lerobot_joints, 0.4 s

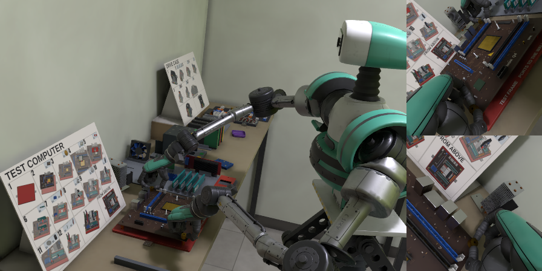R joints 70 52 -91 87 43 -43 56, 583 -251 850, 3 1 -100, 100 1 3, 2, tips 17 35 106, 18 60 108, 7 45 63, -10 43 56, -22 41 51. L joints 39 35 -62 106 33 -58 25, 453 21 851, 2 -1 -100, -79 62 -2, 3, tips 23 -35 107, 18 -60 108, 6 -45 64, -10 -41 57, -22 -41 51. Torso joints 319. Base. Camera 434 1057 1565, -1 -94 -35, -99 -3 10
{"right_j1.pos": 69.8, "right_j2.pos": 51.8, "right_j3.pos": -90.7, "right_j4.pos": 86.7, "right_j5.pos": 43.2, "right_j6.pos": -42.6, "right_j7.pos": 56.1, "right_grip.pos": 2, "right_thumb_x.pos": 17.1, "right_thumb_y.pos": 35.2, "right_thumb_z.pos": 106.1, "right_index_x.pos": 18.1, "right_index_y.pos": 60.0, "right_index_z.pos": 107.9, "right_middle_x.pos": 6.7, "right_middle_y.pos": 44.5, "right_middle_z.pos": 62.8, "right_ring_x.pos": -10.2, "right_ring_y.pos": 42.6, "right_ring_z.pos": 56.2, "right_little_x.pos": -21.7, "right_little_y.pos": 41.3, "right_little_z.pos": 51.0, "left_j1.pos": 39.4, "left_j2.pos": 35.5, "left_j3.pos": -61.9, "left_j4.pos": 106.4, "left_j5.pos": 33.0, "left_j6.pos": -57.8, "left_j7.pos": 24.6, "left_grip.pos": 3, "left_thumb_x.pos": 23.0, "left_thumb_y.pos": -34.6, "left_thumb_z.pos": 106.6, "left_index_x.pos": 18.0, "left_index_y.pos": -59.6, "left_index_z.pos": 108.3, "left_middle_x.pos": 6.4, "left_middle_y.pos": -44.6, "left_middle_z.pos": 63.7, "left_ring_x.pos": -9.7, "left_ring_y.pos": -41.2, "left_ring_z.pos": 56.7, "left_little_x.pos": -21.6, "left_little_y.pos": -41.4, "left_little_z.pos": 51.0, "t1.pos": 318.5, "forward.pos": 0.0, "left.pos": 0.0, "turn_left.pos": 0.0}

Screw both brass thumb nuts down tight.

{"right_j1.pos": 69.8, "right_j2.pos": 51.6, "right_j3.pos": -90.7, "right_j4.pos": 86.5, "right_j5.pos": 43.3, "right_j6.pos": -42.5, "right_j7.pos": 55.9, "right_grip.pos": 0, "right_thumb_x.pos": 21.5, "right_thumb_y.pos": 55.3, "right_thumb_z.pos": 93.1, "right_index_x.pos": 22.6, "right_index_y.pos": 40.1, "right_index_z.pos": 93.9, "right_middle_x.pos": 6.6, "right_middle_y.pos": 44.6, "right_middle_z.pos": 63.4, "right_ring_x.pos": -10.5, "right_ring_y.pos": 42.1, "right_ring_z.pos": 55.8, "right_little_x.pos": -21.2, "right_little_y.pos": 41.3, "right_little_z.pos": 51.0, "left_j1.pos": 39.4, "left_j2.pos": 35.7, "left_j3.pos": -61.8, "left_j4.pos": 106.2, "left_j5.pos": 33.6, "left_j6.pos": -57.2, "left_j7.pos": 24.0, "left_grip.pos": 0, "left_thumb_x.pos": 18.1, "left_thumb_y.pos": -51.6, "left_thumb_z.pos": 95.6, "left_index_x.pos": 22.0, "left_index_y.pos": -41.6, "left_index_z.pos": 96.3, "left_middle_x.pos": 6.5, "left_middle_y.pos": -44.4, "left_middle_z.pos": 63.8, "left_ring_x.pos": -10.2, "left_ring_y.pos": -43.7, "left_ring_z.pos": 55.3, "left_little_x.pos": -21.2, "left_little_y.pos": -41.2, "left_little_z.pos": 50.9, "t1.pos": 318.5, "forward.pos": 0.0, "left.pos": 0.0, "turn_left.pos": 0.0}
